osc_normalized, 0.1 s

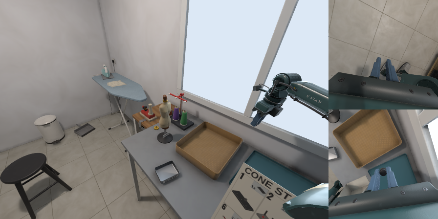R 439 -587 1089, 18 1 -98, 14 -99 1, 19. L 61 353 487, 21 -1 -98, 49 -86 12, 15. Base. Camera 115 -30 1450, 81 -28 -51, -33 -95 0

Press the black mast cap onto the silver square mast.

[0.000, 0.000, 0.000, 0.000, 0.000, 0.000, 0.99, 0.000, 0.000, 0.000, 0.000, 0.000, 0.000, 0.73, 0.153, 0.054, 0.015]
